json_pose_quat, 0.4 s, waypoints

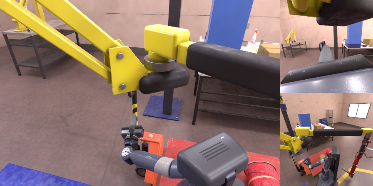R 315 -281 1261, 18 -95 26, -97 -12 22, 0. Camera 61 488 1892, 24 -83 -51, -96 -27 -1
{"arm": {"position": [0.315, -0.281, 1.261], "rotation": [0.572, 0.509, -0.333, 0.550], "gripper": 0.000}}

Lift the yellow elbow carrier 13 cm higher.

{"arm": {"position": [0.312, -0.367, 1.287], "rotation": [0.698, 0.333, -0.275, 0.572]}}
